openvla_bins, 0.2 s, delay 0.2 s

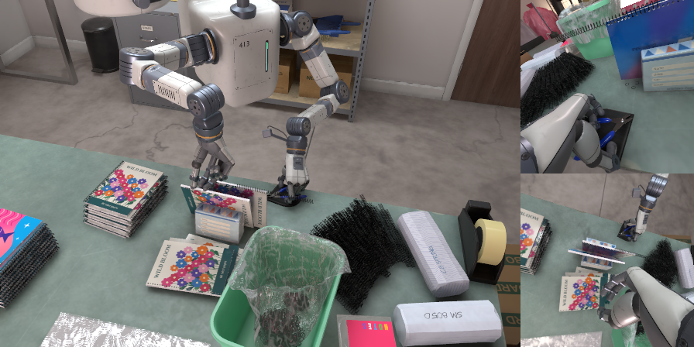R -143 24 1033, -40 89 21, 54 5 84, 18, tips 15 30 124, 24 64 125, 6 63 125, -10 40 66, -21 39 59. L 72 68 1383, -29 76 59, -22 -65 73, 34, tips 15 -13 108, 15 -80 109, 6 -44 72, -10 -40 62, -21 -40 58. Camera 977, 0 -75 -66

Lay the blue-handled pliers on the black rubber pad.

128 128 128 128 128 128 47 128 128 128 128 128 128 128 128 128 128 128 128 128 128 128 126 123 123 128 128 128 86 128 128 128 128 128 128 128 128 128 128 128 129 128 128 128
